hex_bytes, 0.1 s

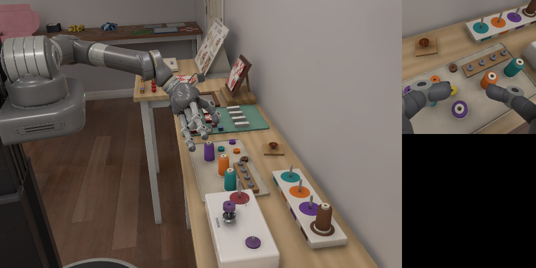R 23 493 1009, 69 68 -25, -34 0 -94, 47, tips 0 -36 157, 30 124 157, 0 34 160, -30 125 157. Base. Camera 1485, -2 46 89, 100 4 0

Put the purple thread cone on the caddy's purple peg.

75B7D183F8097FF80BB1B800800800800800800800800800800800800800800800
